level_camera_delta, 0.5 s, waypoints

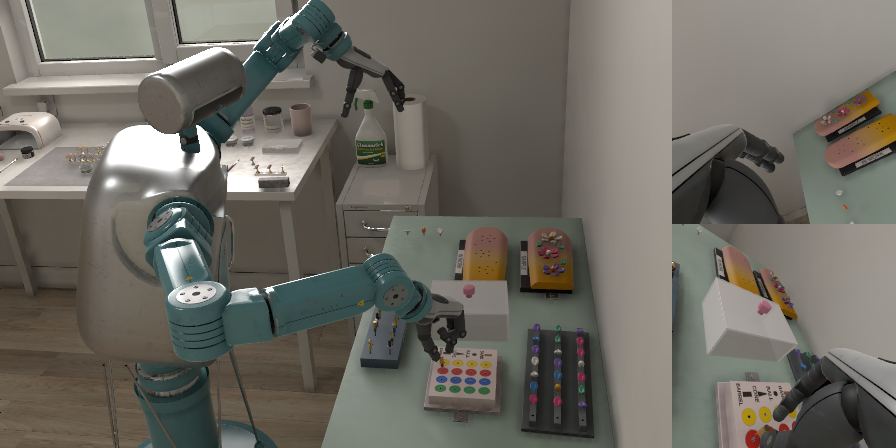R 108 809 1094, 5 100 3, 84 -6 54, 5, tips 15 32 125, 15 61 126, 6 44 72. L 28 543 1596, 0 100 0, -100 0 -10, 96, tips 15 12 123, 21 -106 124, 4 -106 125. Base. Camera 879, -4 45 89, 100 9 0

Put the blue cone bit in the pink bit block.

R452477555500500500501i500501500m500500502 L500500500
